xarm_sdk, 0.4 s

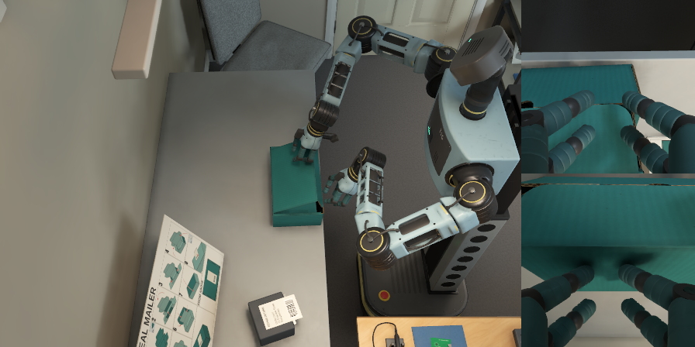R 501 -118 956, 35 3 -94, -6 100 1, 20, tips 17 -20 130, 19 17 129, -19 20 131, -19 -20 131. L 399 27 914, 49 6 -87, -2 100 6, 23, tips 18 20 131, 19 -20 131, -19 -20 131, -19 20 131. Base. Camera 548 916 2409, 5 -55 -83, -100 -2 -5
right.set_servo_cartesian([500.8, -117.9, 955.8, 179.6, 20.5, -176.8])
right.set_gripper_position(151)
right.move_thumb(17.3, -19.5, 130.4)
right.move_index(18.6, 16.5, 128.7)
right.move_middle(-18.6, 20.2, 131.2)
right.move_ring(-18.6, -19.6, 130.7)
left.set_servo_cartesian([398.8, 26.9, 914.4, 176.4, 29.1, 179.2])
left.set_gripper_position(175)
left.move_thumb(18.0, 19.7, 130.6)
left.move_index(18.6, -19.5, 130.6)
left.move_middle(-18.6, -20.1, 131.4)
left.move_ring(-18.6, 19.8, 130.9)
base.move(0.0, 0.0, 0.0)

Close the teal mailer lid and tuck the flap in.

right.set_servo_cartesian([504.3, -121.8, 956.5, 179.3, 21.1, -176.8])
right.set_gripper_position(203)
right.move_thumb(20.1, -19.9, 131.8)
right.move_index(18.6, 23.5, 133.3)
right.move_middle(-18.6, 20.4, 130.7)
right.move_ring(-18.6, -20.8, 131.1)
left.set_servo_cartesian([398.7, 13.1, 915.8, 177.7, 29.4, 180.9])
left.set_gripper_position(174)
left.move_index(18.6, -19.5, 130.9)
left.move_middle(-18.6, -19.8, 131.3)
left.move_ring(-18.6, 19.3, 131.1)
